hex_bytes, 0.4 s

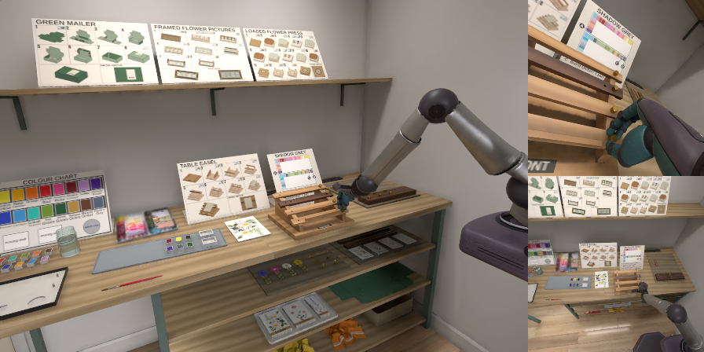R 320 499 1196, -12 95 29, -6 -30 95, 6, tips 15 32 124, 24 52 125, 6 54 125, -10 43 56, -22 42 51. Base. Camera 580, -1 27 96, 100 4 0

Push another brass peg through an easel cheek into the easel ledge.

800800800800800800F24809798819802821806803857822800800800800800800800800800
